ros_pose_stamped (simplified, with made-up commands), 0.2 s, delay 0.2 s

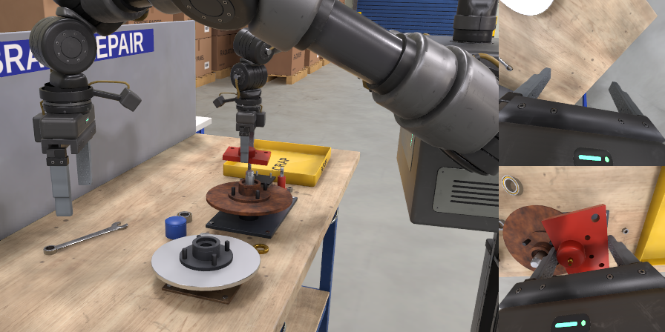R 504 -358 148, 0 0 -100, 6 -100 0, 88. L 619 312 272, 0 0 -100, -27 96 0, 110. Base. Camera 234 946 544, 19 -93 -31, -98 -21 3
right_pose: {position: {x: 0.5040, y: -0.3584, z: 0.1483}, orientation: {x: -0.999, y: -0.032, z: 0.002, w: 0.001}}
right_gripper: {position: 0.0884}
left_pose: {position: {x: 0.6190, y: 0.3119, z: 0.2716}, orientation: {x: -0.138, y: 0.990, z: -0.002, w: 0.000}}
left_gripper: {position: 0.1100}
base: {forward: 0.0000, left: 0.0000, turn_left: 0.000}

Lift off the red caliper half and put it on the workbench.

right_pose: {position: {x: 0.5929, y: -0.3568, z: 0.1266}, orientation: {x: -0.982, y: -0.190, z: -0.001, w: 0.000}}
right_gripper: {position: 0.0784}
left_pose: {position: {x: 0.6198, y: 0.3123, z: 0.2707}, orientation: {x: -0.138, y: 0.990, z: -0.002, w: 0.000}}
base: {forward: 0.0002, left: 0.0000, turn_left: 0.000}
